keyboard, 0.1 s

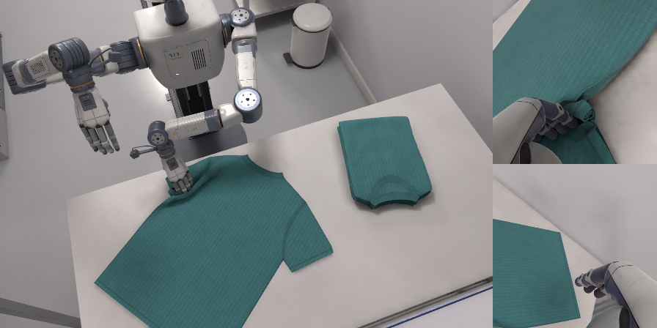R -406 888 574, 0 100 0, 32 0 -95, 96, tips 15 -12 123, 21 106 124, 4 106 125, -13 107 122, -28 104 102. L -315 1311 622, -6 99 11, -47 -13 87, 87, tips 15 4 125, 21 -97 125, 4 -98 125, -12 -98 122, -28 -98 106. Base. Camera 1333, -3 89 46, 100 4 0

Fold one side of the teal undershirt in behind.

L> s1 z2
